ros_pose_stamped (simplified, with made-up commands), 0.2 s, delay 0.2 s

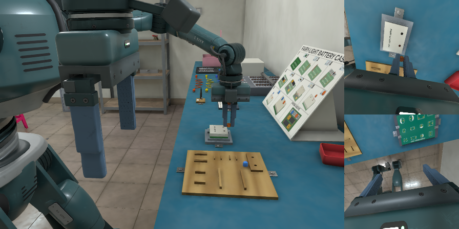R 331 -252 1045, 0 0 -100, 0 -100 0, 110. L 515 265 871, 1 0 -100, 100 -1 1, 11. Base. Camera 432 -526 1172, -11 94 -33, 99 11 -2
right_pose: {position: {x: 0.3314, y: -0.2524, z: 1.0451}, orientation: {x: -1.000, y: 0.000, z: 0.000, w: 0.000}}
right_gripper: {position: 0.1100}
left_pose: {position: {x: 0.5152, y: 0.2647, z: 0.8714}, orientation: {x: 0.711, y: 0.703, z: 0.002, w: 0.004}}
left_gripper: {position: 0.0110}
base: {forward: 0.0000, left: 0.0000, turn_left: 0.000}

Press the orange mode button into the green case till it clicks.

right_pose: {position: {x: 0.3315, y: -0.2523, z: 1.0451}, orientation: {x: -1.000, y: 0.000, z: 0.000, w: 0.000}}
left_pose: {position: {x: 0.5050, y: 0.2862, z: 0.8586}, orientation: {x: 0.711, y: 0.704, z: 0.001, w: 0.002}}
left_gripper: {position: 0.0074}
base: {forward: 0.0002, left: -0.0001, turn_left: -0.001}
